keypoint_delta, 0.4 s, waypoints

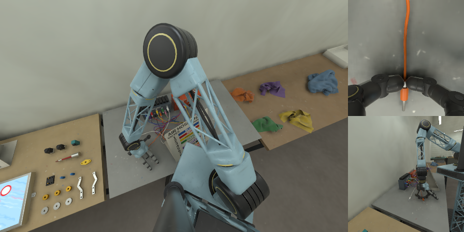R -220 860 158, 2 100 -3, 69 -4 -73, 2, tips 0 -15 159, 30 125 156, 0 10 161, -30 125 157. Camera 866, 0 89 46, 100 0 0

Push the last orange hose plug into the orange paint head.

R501492500503499497497499504t500503497i500493506m500495496r500495504
